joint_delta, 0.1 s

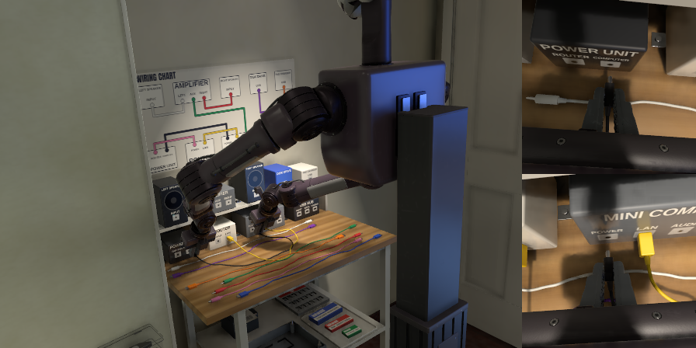R joints 29 -7 -43 49 14 -49 32, 635 17 890, 56 -1 -83, 0 -100 1, 10. L joints 48 43 -79 67 -23 -24 91, 635 292 891, 57 -1 -82, -1 -100 0, 10. Torso joints 917. Base. Camera -696 850 1565, 81 -52 -27, -56 -83 -7

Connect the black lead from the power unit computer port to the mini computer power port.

R509495504486496504501490 L504494502488497505497490 B500500500
